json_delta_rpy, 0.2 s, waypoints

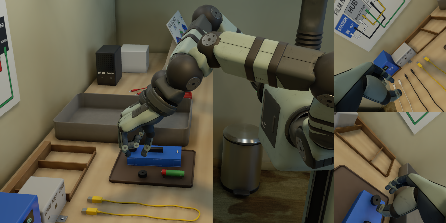R 521 -66 88, -1 0 -100, 93 -38 -1, 36, tips 12 15 105, 20 63 106, 5 64 105, -8 34 56. L 499 269 221, 0 0 -100, -100 0 0, 11, tips 13 -23 104, 13 -56 105, 5 -37 62, -8 -34 56. Base. Camera 470 987 630, -5 -91 -40, -100 5 1

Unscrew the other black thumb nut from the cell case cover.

{"right": {"position": {"x": 0.5, "y": 0.0, "z": -12.6}, "rotation": {"roll": -0.1, "pitch": 0.0, "yaw": 0.1}, "grip": 0.44, "thumb": {"thumb_x": 0.0, "thumb_y": 1.5, "thumb_z": 0.0}, "index": {"index_x": 0.0, "index_y": -1.5, "index_z": 0.0}, "middle": {"middle_x": 0.0, "middle_y": -0.1, "middle_z": 0.0}, "ring": {"ring_x": 0.0, "ring_y": 0.0, "ring_z": 0.1}}, "left": {"position": {"x": 0.1, "y": 0.4, "z": -0.2}, "thumb": {"thumb_x": 0.2, "thumb_y": 0.1, "thumb_z": 0.0}, "index": {"index_x": -0.1, "index_y": -0.9, "index_z": 0.6}, "middle": {"middle_x": -0.1, "middle_y": 0.1, "middle_z": -0.2}, "ring": {"ring_x": 0.8, "ring_y": 0.0, "ring_z": 0.1}}}
